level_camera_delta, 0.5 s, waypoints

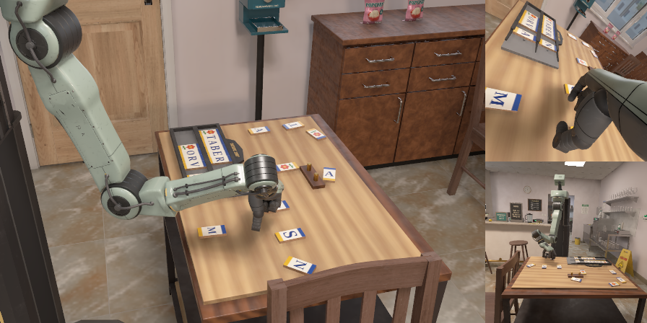R 57 883 1150, 0 100 2, 22 -2 98, 31, tips 21 21 131, 22 91 132, 8 52 89, -14 48 80. Base. Camera 944, 1 52 85, 100 -1 0

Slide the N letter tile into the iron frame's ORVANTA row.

R600508364499530499501t500499500i500500500m500500500r500500500 B500500500
